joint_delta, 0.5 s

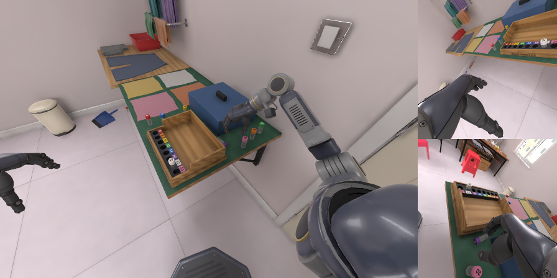R joints 58 66 -57 85 87 -91 -41, 506 -268 127, 0 1 -100, 50 87 1, 39, tips 15 19 125, 24 74 125, 7 74 125, -10 41 66, -21 39 59. L joints 83 74 -57 111 83 -89 4, 420 339 193, 0 -1 -100, -96 29 0, 96, tips 15 12 123, 21 -106 124, 4 -106 125, -13 -107 122, -28 -104 102. Torso joints 454. Base. Camera 109 -25 556, 66 -21 -72, -31 -95 0

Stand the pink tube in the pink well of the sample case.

R543485499431488502412499t500500500r500500500l500500500 L499501501499500500500500
